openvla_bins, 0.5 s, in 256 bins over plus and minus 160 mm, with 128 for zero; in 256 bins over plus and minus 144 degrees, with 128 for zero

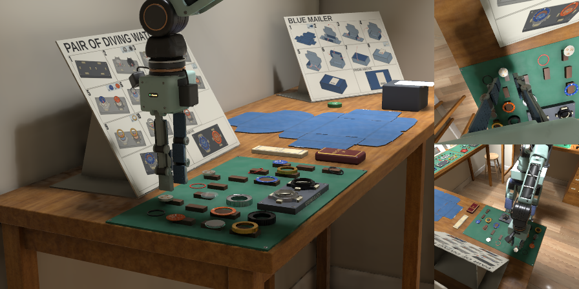R -78 55 1287, 4 97 23, 47 -22 85, 36. Base. Camera 399, -2 -97 -23

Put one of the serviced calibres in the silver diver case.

119 134 131 128 128 128 67 128 128 128
